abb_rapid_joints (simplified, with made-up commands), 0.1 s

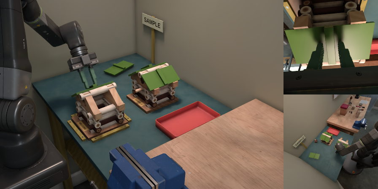R joints -38 26 109 -26 72 -34, 388 66 148, -4 -57 -82, 100 -6 0, 27. Torso joints 447. Base. Camera -93 -884 743, 52 67 -52, 79 -62 -1
MoveAbsJ [-38.5,25.6,109.1,-26.3,72.0,-33.8], v10, fine, tool0;
g_MoveTo 27.4;
Set_torso [447.0];
Set_base [0.0,0.0,0.0];

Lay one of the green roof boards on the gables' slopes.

MoveAbsJ [-38.5,25.5,109.1,-26.3,71.9,-33.8], v10, fine, tool0;
g_MoveTo 35.8;
Set_base [0.0,0.1,0.0];
